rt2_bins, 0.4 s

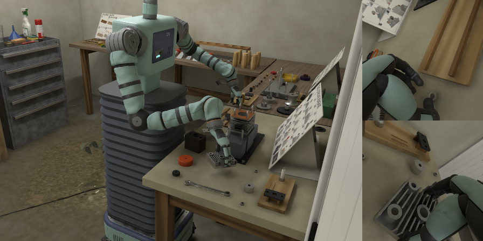R 478 -233 60, 0 0 -100, 73 -68 0, 76, tips 13 -2 104, 18 88 104, 3 85 105. L 320 418 19, 0 0 -100, -86 51 0, 13, tips 14 -21 91, 14 -57 92, 5 -37 62. Base. Camera 817 -1274 694, -41 82 -41, 89 46 3

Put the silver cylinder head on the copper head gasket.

0 128 176 186 129 128 166 61 128 128 128 128 128 128 128 128 128 128 128 128 128 128 128 215 128 128 128 128 128 128 128 128 128 128 128 128
